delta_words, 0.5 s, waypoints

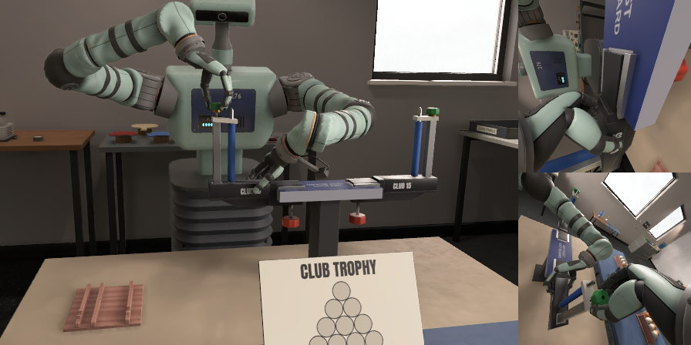R -89 92 1067, 4 100 1, 84 -3 -54, 23, tips 12 22 104, 17 58 105, 3 58 105. L -9 278 1086, -65 75 -12, 18 0 -98, 34, tips 13 -13 105, 18 -59 105, 4 -60 106. Base. Camera 498, 0 22 98, 100 -2 0

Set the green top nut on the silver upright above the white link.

R down 10 tipaway 0 close 15t502510497i500493498m500498499 L right 2 up 1 tipaway 0 close 15t502465489i499523491m500511497 B500500500
